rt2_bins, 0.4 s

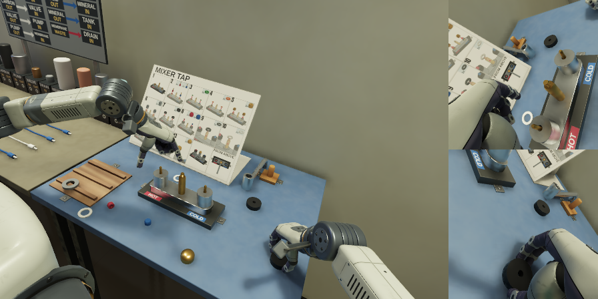R 495 -326 16, 0 0 -100, 76 64 0, 39, tips 15 18 124, 24 73 125, 6 72 125, -10 43 56, -22 42 50. L 537 77 125, 1 2 -100, -76 64 0, 71, tips 16 12 123, 15 -105 124, 6 -44 75, -10 -40 66, -21 -39 59. Base. Camera 38 -308 576, 79 31 -53, 43 -89 12

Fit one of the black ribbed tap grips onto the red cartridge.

0 129 128 137 128 128 128 190 128 128 128 128 128 128 128 128 128 128 128 128 128 128 128 122 132 134 133 124 130 132 128 114 126 128 142 127 128 128 128 128 128 128 128 128 128 128 128 128
